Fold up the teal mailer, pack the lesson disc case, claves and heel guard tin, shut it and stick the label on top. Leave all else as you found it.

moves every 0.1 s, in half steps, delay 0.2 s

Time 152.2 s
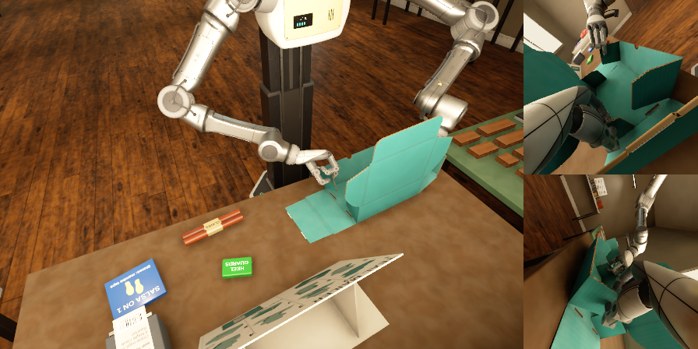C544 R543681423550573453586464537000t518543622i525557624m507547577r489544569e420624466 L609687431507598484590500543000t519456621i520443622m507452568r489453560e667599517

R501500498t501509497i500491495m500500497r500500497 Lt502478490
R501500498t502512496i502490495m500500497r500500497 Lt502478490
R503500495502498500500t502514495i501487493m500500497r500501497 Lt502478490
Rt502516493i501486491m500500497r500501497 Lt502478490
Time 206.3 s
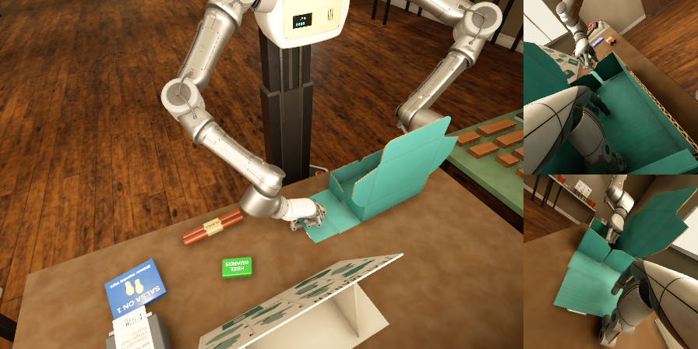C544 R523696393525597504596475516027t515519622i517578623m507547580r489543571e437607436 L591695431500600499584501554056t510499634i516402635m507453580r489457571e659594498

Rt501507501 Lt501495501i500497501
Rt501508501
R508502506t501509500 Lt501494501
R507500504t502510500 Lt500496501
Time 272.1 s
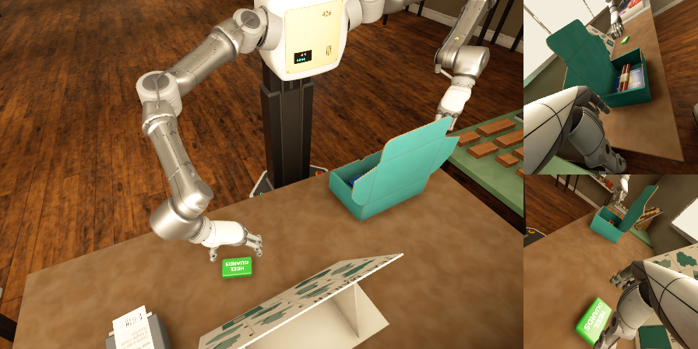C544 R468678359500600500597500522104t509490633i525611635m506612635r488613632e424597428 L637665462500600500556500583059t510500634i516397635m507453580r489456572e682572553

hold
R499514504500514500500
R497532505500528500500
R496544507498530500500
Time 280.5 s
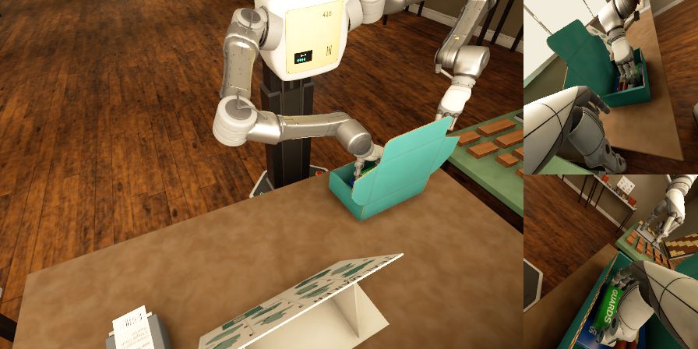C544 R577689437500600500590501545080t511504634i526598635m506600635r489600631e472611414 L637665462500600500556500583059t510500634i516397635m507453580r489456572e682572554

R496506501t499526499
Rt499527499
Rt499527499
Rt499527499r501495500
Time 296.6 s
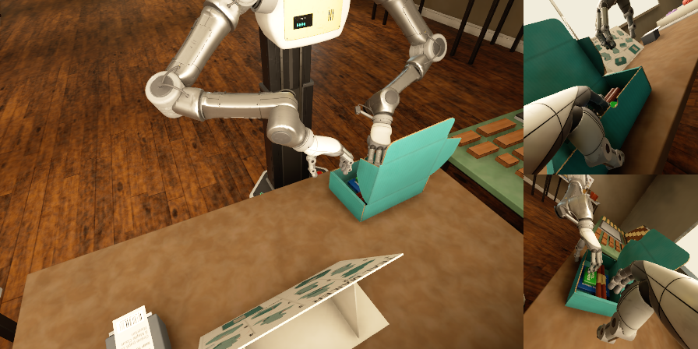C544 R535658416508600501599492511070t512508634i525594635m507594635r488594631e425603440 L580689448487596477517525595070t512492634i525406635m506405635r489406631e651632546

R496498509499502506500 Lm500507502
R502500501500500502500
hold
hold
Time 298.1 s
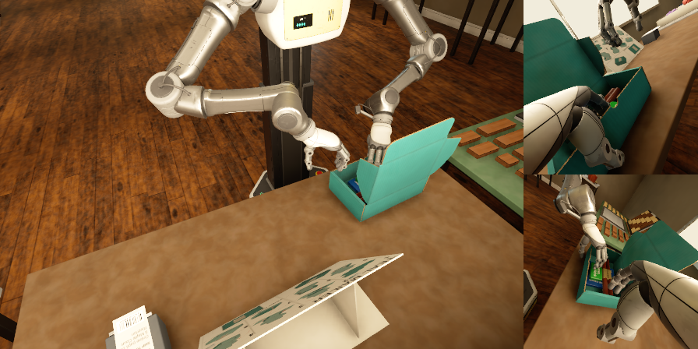C544 R537660421502600501600498501070t512508634i525594635m507594635r488594631e428610443 L580686448487597479517523596067t512492634i525406635m506411637r489406631e654629544

R564530553503534485500 L548424505498516500500m501494498e568414492
R563532551501534485500 L581454501494528501500e575398515
R565534548501532485500 L600478499492534502500m500498499e572394524
R564538546503532485500 L605488500493534504500e558398521
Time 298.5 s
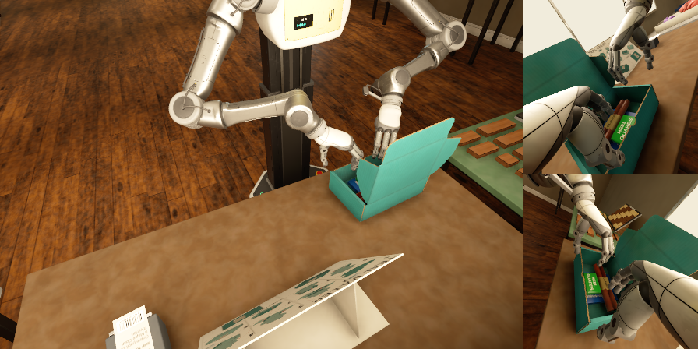C544 R551666431513599502596488477070t512508634i525594635m507594635r488594631e438631458 L588669448485597480525523594069t512492634i525406635m507408636r489406631e667612543

R552556539502526489500 L607492499493534504500e548398513
R536568529500520492500 L604492498490534502500
R516550517 L604492498490534502500
R504520507 L604490498492534502500
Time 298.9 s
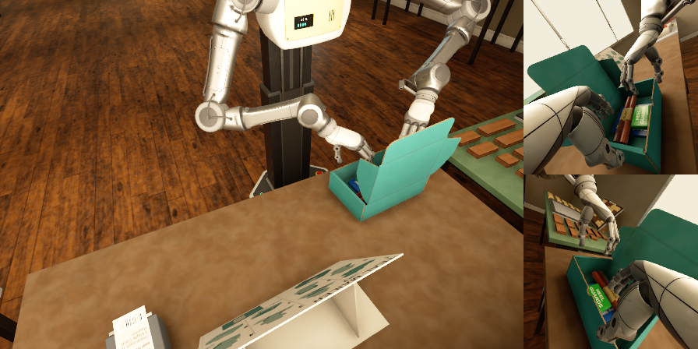C544 R564676439521598501588481457070t512508634i525594635m507594635r488594631e449646478 L609666448478595478547529583069t512492634i525406635m507407635r489406631e678591547

L606490495492534502500
L604492496492534502500e506456464
L601492491492534502500e498480457
L594494480491534504500e490502441
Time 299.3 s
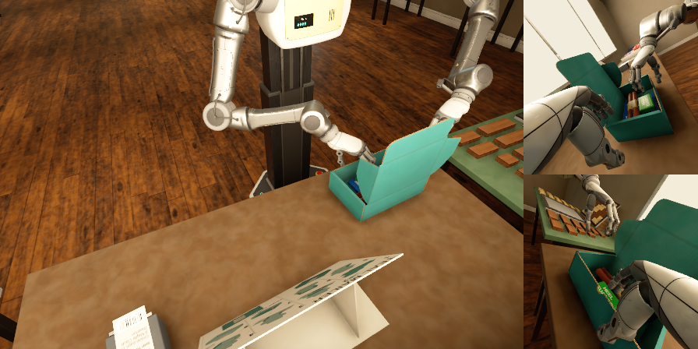C544 R566681440523597500587479455070t512508634i525594635m507594635r488594631e450647480 L629665447473594478563535569069t512492634i525406635m507407635r489406631e681578542

L575494453490530509500e478526417
L551498428489526513500e463550396
L518502411489520515500
L488508408491514514500
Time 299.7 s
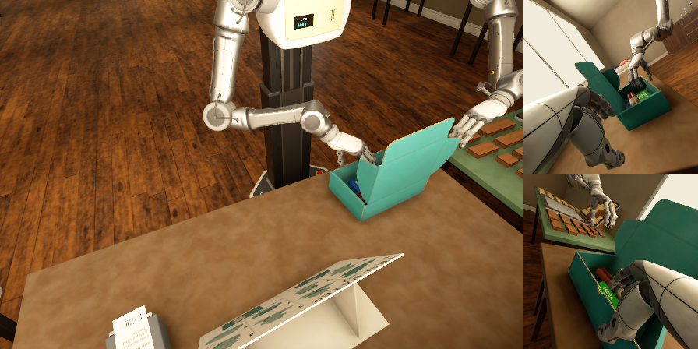C544 R566681441523597499587479455070t512508634i525594635m507594635r488594631e450648480 L650663440462590477576545547069t512492634i525406635m507407635r489406631e677580526

L452524429494506508500
L432536457497502503500
L448526481
hold
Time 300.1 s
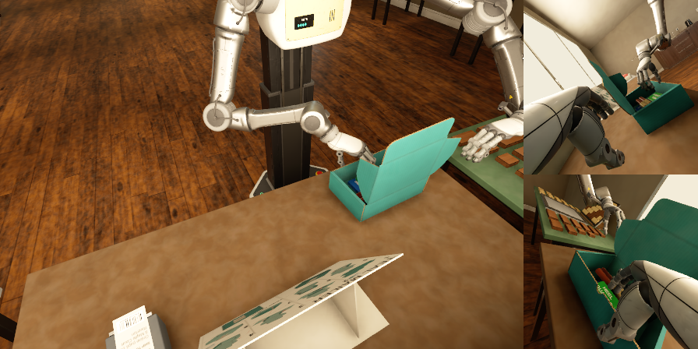C544 R566681440523597500587479455070t512508634i525594635m507594635r488594631e450648481 L645666423452584476575554537069t512492634i525406635m507407635r489406631e667593510

hold
hold
hold
hold
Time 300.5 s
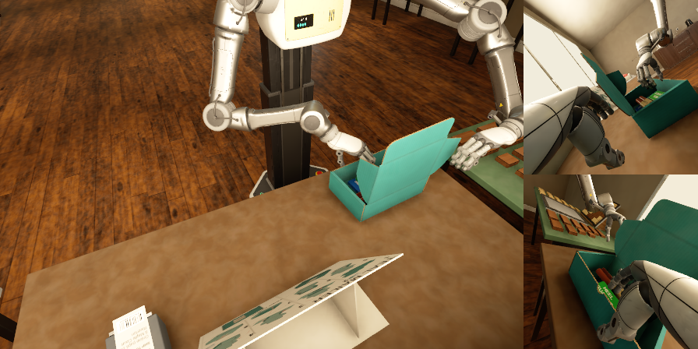C544 R566681441523597500587479455070t512508634i525594635m507594635r488594631e450648481 L641669422452584476575554537069t512492634i525406635m507407635r489406631e666594509

R496498501 L494498501
R494498501 L494498501
L494498501
hold
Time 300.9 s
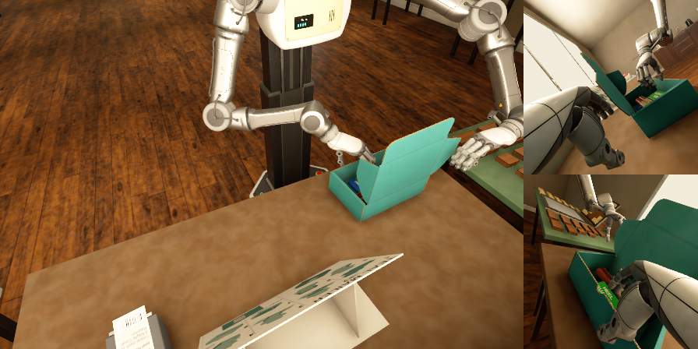C544 R565681440523597500587479455070t512508634i525594635m507594635r488594631e449648481 L641669422452584476575554537069t512492634i525406635m507407635r489406631e666594509

hold
hold
R498520500
R500540498
R498544499
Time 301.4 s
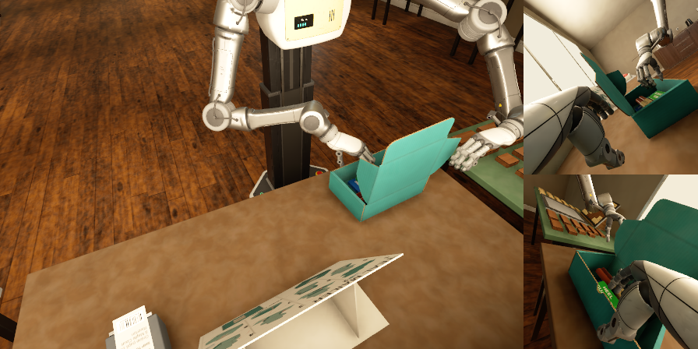C544 R565681440523597500587479455070t512508634i525594635m507594635r488594631e449648481 L641669422452584476575554537069t512492634i525406635m507407635r489406631e666594509

R498536500 L497498505
R499526502 L491498521498498500500
R497526503m499500501 L485500541498494500500
R497524503m499500502 L481498550496486499500
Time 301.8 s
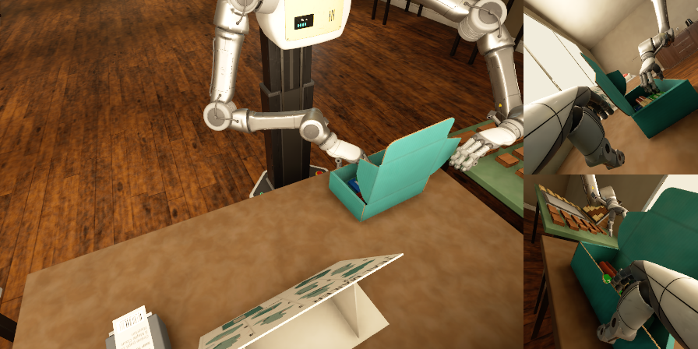C544 R566689440524597499587478455070t512508634i525594635m507594634r488594631e450649483 L640669422452584476575554537069t512492634i525406635m507407635r489406631e667593511

L481498552494480499500
Rm499499504 L481496550491474498500
L480494546491474498500
L485494530494482499500i501501500
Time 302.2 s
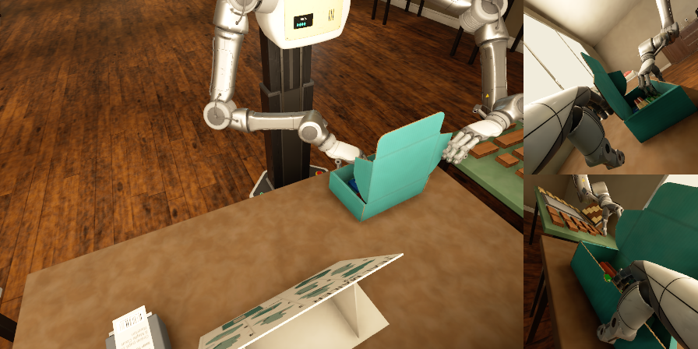C544 R566689440526597497586476455070t512508634i525594635m507595633r488594631e450649484 L637669432456584467571555544069t512492634i524406635m507407635r489406631e675591529

Rm499500505 L491496513i502500500
L494498501498500500500
hold
Li502499500
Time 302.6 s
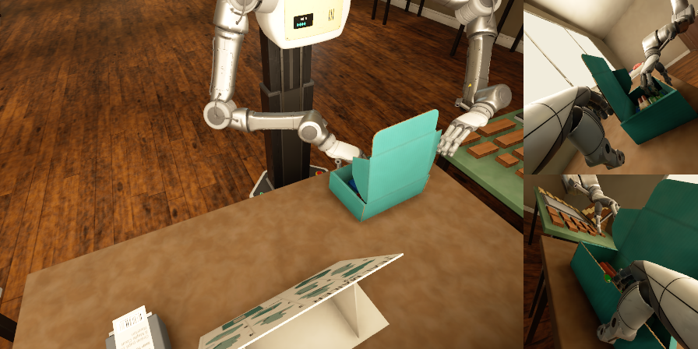C544 R566689440526596497586475455070t512508634i525594635m506594634r488594631e450649484 L635668437461583460566555550069t512492634i524407635m507407635r489406631e677592537

L495498503498498500500
L477494518494486499500
L458490532489474498500i502499500
L442484534487472497500
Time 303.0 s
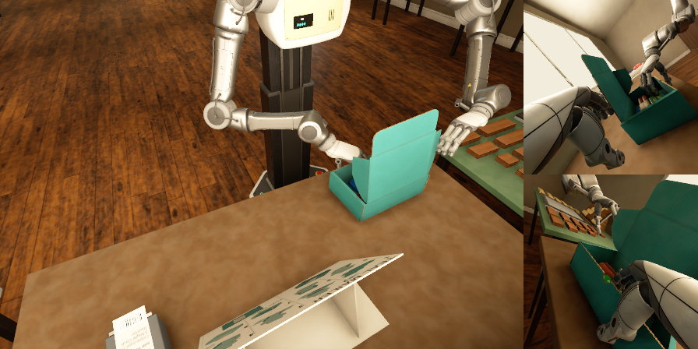C544 R566689440527596497586475456069t512508634i525594635m507593635r488594631e450649485 L634668437462582458565556551069t512492634i525407636m507407635r489406631e677593542

Rm499502504 L434482524487476499500
L431482504489482498500i501497500
L433486487492488500500
L439488469496494501500
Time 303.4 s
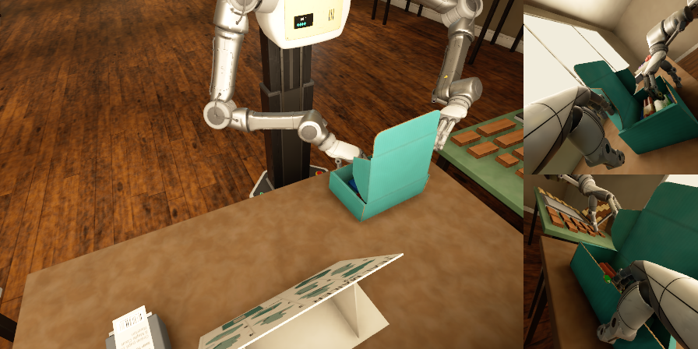C544 R566689440526596496586475456070t512508634i525594635m506594636r488594631e449649485 L623665443472579446556559558068t512492634i525408636m507407635r489406631e671606559

L448490455i501496499
L461492441m500499500
L473496437i499500500
Rm500501502 L486498431i499502500m500498500
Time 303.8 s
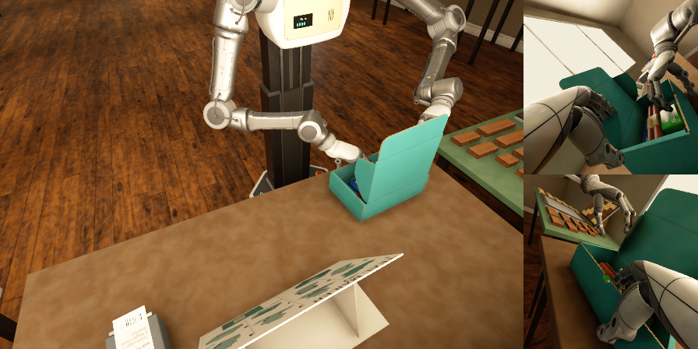C544 R566689440527596496586475456070t512508634i525594635m506594636r488594631e450649485 L612663436474578443553561559069t512492634i526405635m506408635r489406631e666615554

L497500435i499502501m500499500r500496500
L502498458
L501498485r499495500
L500498498500498498500r499495500
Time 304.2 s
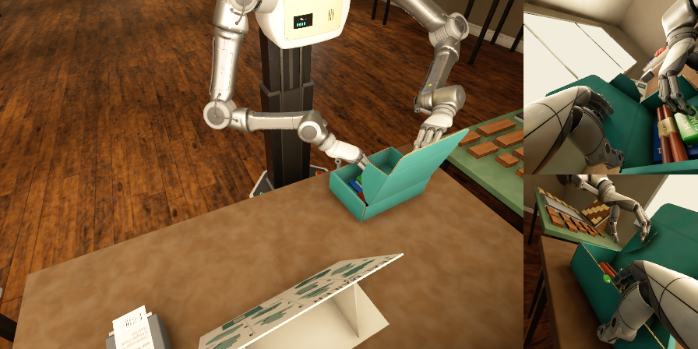C544 R565689440527596497586475456071t512508634i525594635m507595635r488594631e450649485 L610662422474578443553561559070t512492634i525406635m506406635r489408631e665615543

Rm499499502
Lr499496501
Rm499498502 Lr499496501
hold
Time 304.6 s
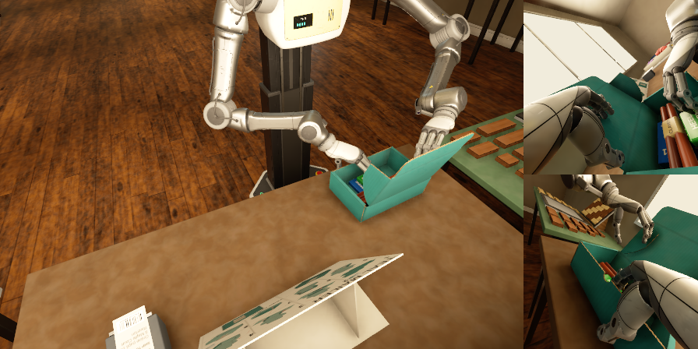C544 R565689440526596497586475455071t512508634i525594635m507596635r488594631e450649485 L610662422475578443554561559070t512492634i525406636m506406635r489406631e664616543

Rm499497503
hold
Rm499496503 L499502504r499497500
L497500538502502500500
L494498571506504499500r499498500
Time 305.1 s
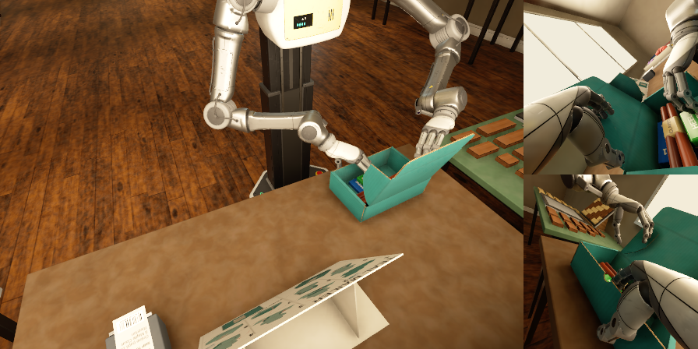C544 R566689440527596497586475456071t512508634i525594635m507596635r488594631e450649485 L610662422475578442554561559070t512492634i525406636m506406635r489405632e664616543

L503496575515510494500r499500500
Rm499496502 L516492560525516492500r499501500
L531490544530518489500r500502500
Rm499495502 L541490535532518486500
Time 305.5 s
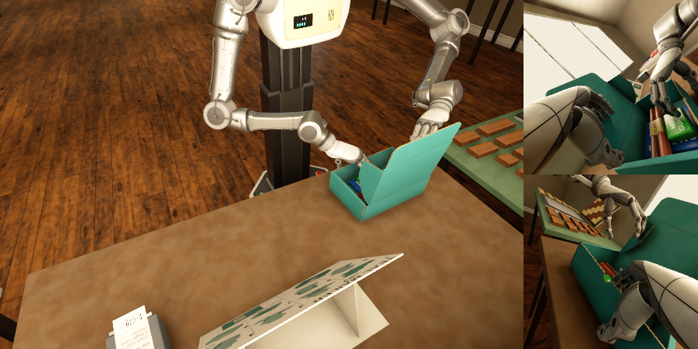C544 R566689440526596497586475456071t512508634i525594635m506596636r488594631e450649484 L610662435475582449558555560070t512492634i525406636m506406635r488403632e672605549

Rm499495502 L549486534533518484500r501502500
L549480534533514484500
Rm499495502 L532466540533502482500
L507454548530490480500
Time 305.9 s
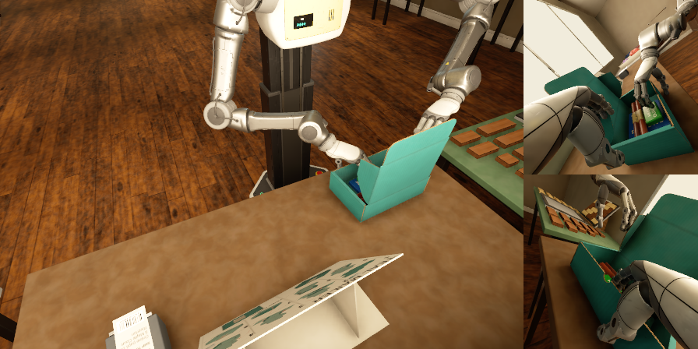C544 R566689440527596497586475456070t512508634i525594635m506595635r488594631e450649484 L619660444479593471570535562070t512492634i525406636m506406635r488405632e681573536

L490448552528484481500
L482446547526480481500
L481444531521474485500e499440502
Rm500494503 L477442514516470490500e499468506
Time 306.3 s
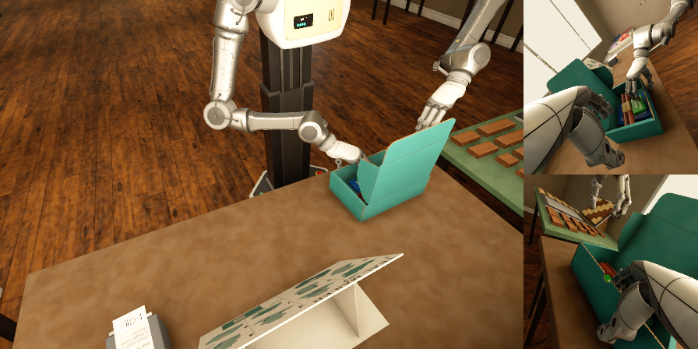C544 R566689440526596497586475456070t512508634i525594635m506595635r488594631e450649484 L621651454493599490568512572070t512492634i525406636m506406635r489405632e682553535

L476444495509466496500e501488504
L475446481502464500500
Rm500493502 L477448473498464500500
L477450473498464500500
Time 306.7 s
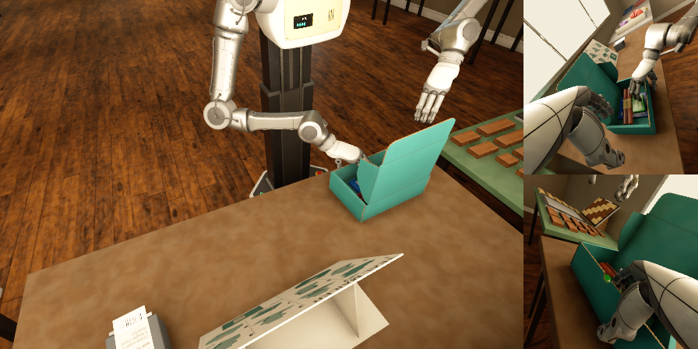C544 R566689440527596497586475456070t512508634i525594635m506595636r488594631e450649484 L617639456499600498550502587070t512492634i525406636m506406635r489405632e682549536

Rm499493502 L475450473498464500500
L477448471496464501500
L479450462494464499500
L482452451491464498500e487498444
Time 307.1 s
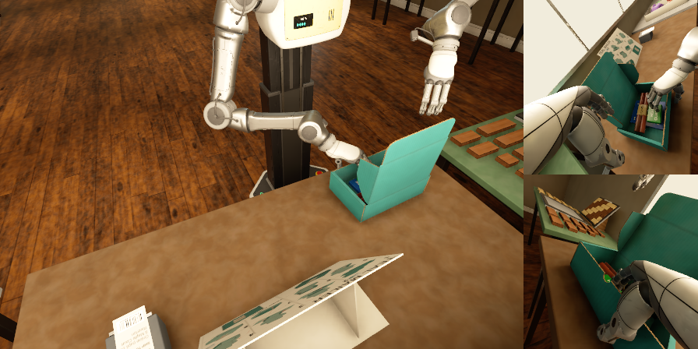C544 R566689440527596497586475456070t512508634i525594635m507595636r488594631e450649485 L612628450499600497524503597070t512492634i525406636m506406635r489405632e681550531

L486454440487466499500e481496437
Rm499492501 L488456433485468499500
L488458431483468498500
L489460435485470497500
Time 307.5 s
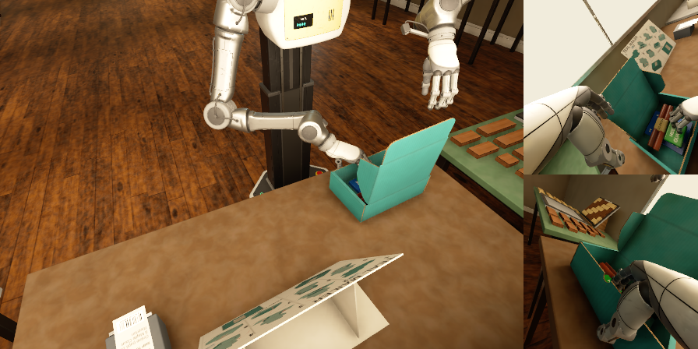C544 R566689440527596497586475456070t512508634i525594635m506595636r488594631e450648485 L609618439501599490498510599070t512492634i525406636m506406635r489405632e678549519

L492474459489480498500
L496490484
hold
hold
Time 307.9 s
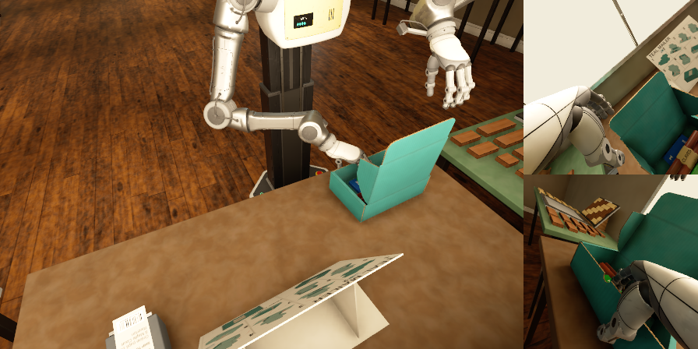C544 R566689440527596497586475456070t512508634i525594635m506594635r488594631e450648485 L608612428504598482481518596070t512492634i525406636m506406635r489405632e674550510

hold
Rm500492502
L500502498
L501504498
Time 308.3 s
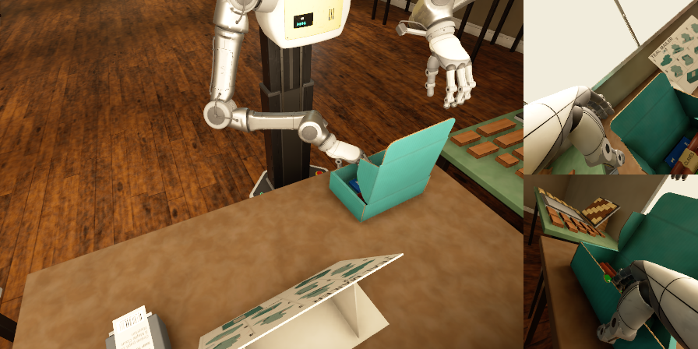C544 R566689440527596497586475456070t512508634i525594635m506595635r488594631e450648485 L608611428504598481481519596070t512492634i525406636m506406635r489405632e674551510

hold
Rm499491502
hold
hold
L493486471496486499500
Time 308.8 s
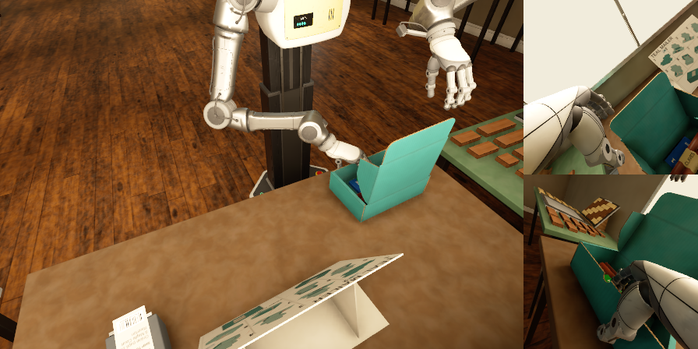C544 R566689440527596497586475456070t512508634i525594635m507595635r488594631e450648485 L608612427504598481481519596070t512492634i525406636m506406635r489405632e674551510

L486478440491472498500e458502428
L473492420491464498500e444510404
L467512422491466498500
L476512450493478497500
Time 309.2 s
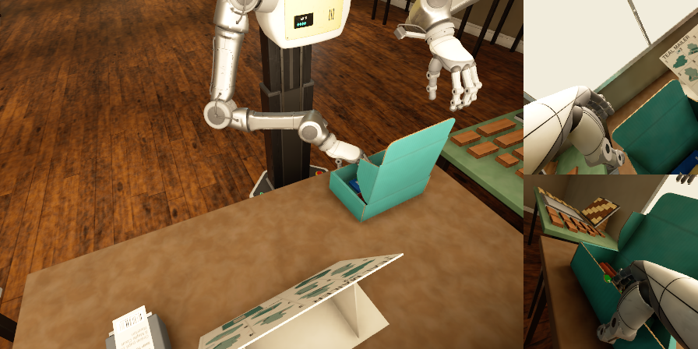C544 R566689440527596497586475456070t512508634i525594635m506594635r488594631e450649485 L606610417508597478465523591070t512492634i525406636m506406635r489405632e668552498

hold
Rm499491502 L500498500
hold
Rm499490501 L500504500t500498500m500502500r500501500
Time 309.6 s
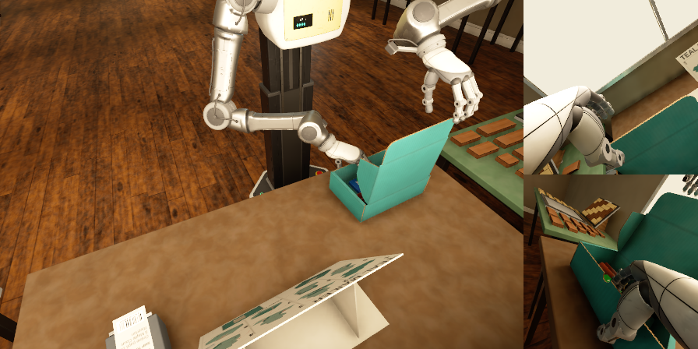C544 R566689440527596497586475456070t512508634i525594635m507595635r488594631e450649484 L603611411512597477457526586070t512492634i525406636m506406635r489405632e662555490

L498522500t501495500i500504499m500505500r500504500
L498542500r500505500
L499550502t501495500i500504500m500505500e495530495
L499550502500502500500t501496500i500505500m500505500r500505500
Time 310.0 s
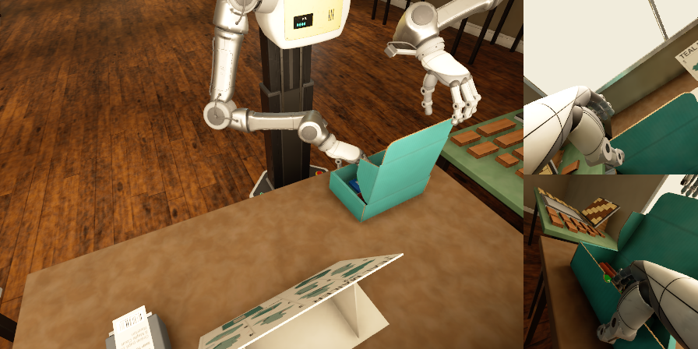C544 R566689440527596497586475456070t512508634i525594635m507594635r488594631e450649485 L603616411512597477457526587062t512488634i525410635m506410635r489409632e662558490

R495524503 L499530502t501496500i500506500m500505500r500505500
Lt501496500m500505500r500505500
Lt501496500i500505500m500505500r500505500
Li500505500m500505500r500505500
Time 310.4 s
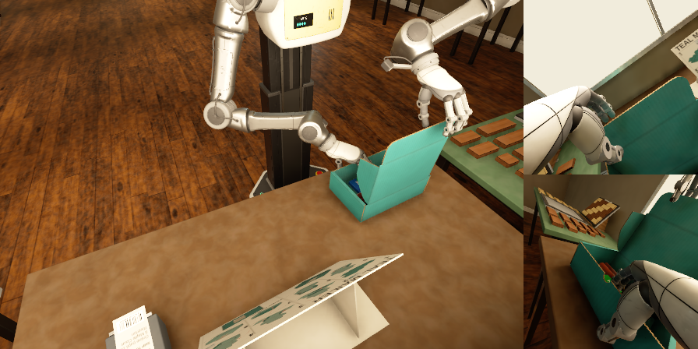C544 R566689440527596497586475456070t512508634i525594635m507594635r488594631e450648485 L603623411511597476458526587053t513484634i525415635m506415635r489414632e661562490

Lt501497500m500505500r500505500
Lt501497500i500504500m500505500r500506500
Lt501496500i500504500m500505500r500506500
L500498500i500504500m500505500r500506500
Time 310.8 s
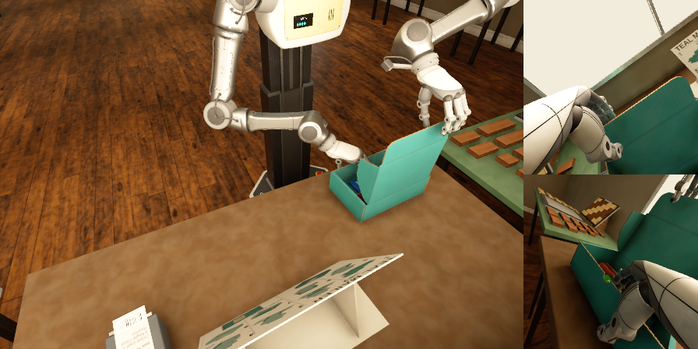C544 R566689440527596497586475456070t512508634i525594635m507594635r488594631e450649485 L603623411511597476458526587042t514480634i525421635m506422635r489421632e662562490

Lt501496500i500504500m500505500r500506500
L500498500i500504500m500505500r500506500
Lt501496500i500504500m500505500r500506500
Lt501497500i500504500m500505500r500506500
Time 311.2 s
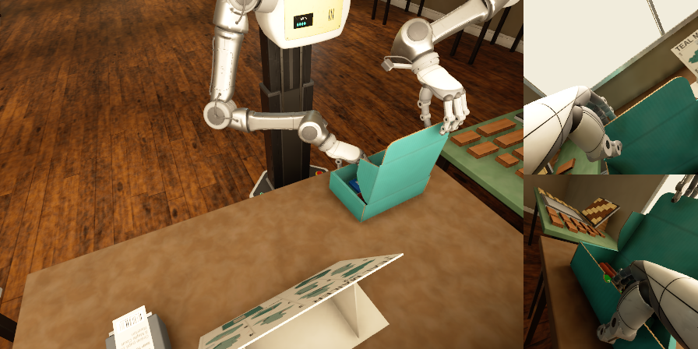C544 R566689440527596497586475456070t512508634i525594635m507594635r488594631e450649485 L603622411511597476458526587034t514476634i525425635m506427635r489427632e662562490

Lt501496500i500504500m500505500r500506500
Lt501496500i500504500m500505500r500506500
Rm498490502 Li500504500m500505500r500506500
Lt501496500i500504500m500505500r500506499
